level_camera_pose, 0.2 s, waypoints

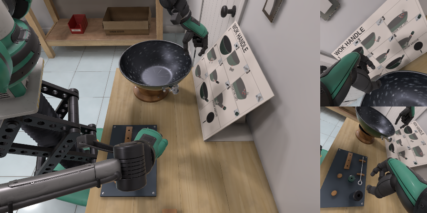R -53 494 223, -11 99 1, 34 3 94, 15, tips 15 26 125, 19 69 127, 2 43 74, -10 40 66, -22 39 59. L 127 446 624, -4 100 -2, -100 -4 5, 22, tips 15 -22 125, 15 -73 125, 6 -44 74, -10 -40 66, -21 -39 60. Base. Camera 646, -1 78 62, 100 1 0
R487624306489599501534503594015t500500500i500500500m500500500r500500500l500500500 L532611406496600498400496505022t500500500i500500500m500500500r500500500l500500500 B500500500

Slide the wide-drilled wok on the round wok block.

Ri501500500m499500500r500500499 Lr499500500l500501499
